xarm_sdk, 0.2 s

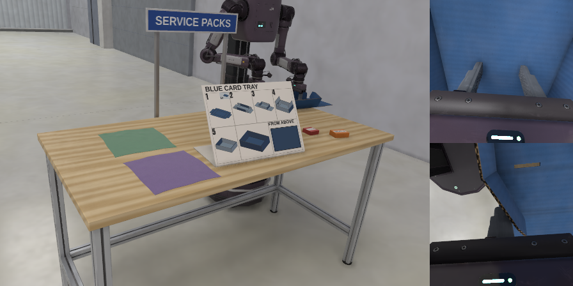R 266 -143 28, 0 0 -100, 100 -10 0, 0. L 384 92 15, 0 0 -100, -100 9 0, 60. Base. Camera 1780 -1538 533, -75 55 -37, 57 82 7
right.set_servo_cartesian([265.8, -143.5, 27.6, 179.9, 0.0, 84.3])
right.set_gripper_position(0)
left.set_servo_cartesian([383.9, 92.2, 14.7, -179.9, 0.2, -95.4])
left.set_gripper_position(463)
base.move(0.0, 0.0, 0.0)

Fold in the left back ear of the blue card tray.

right.set_servo_cartesian([295.0, -137.2, 27.3, 180.0, 0.0, 84.3])
left.set_servo_cartesian([381.8, 92.6, 2.7, -180.0, 0.3, -95.3])
left.set_gripper_position(464)
base.move(0.1, 0.0, 0.0)
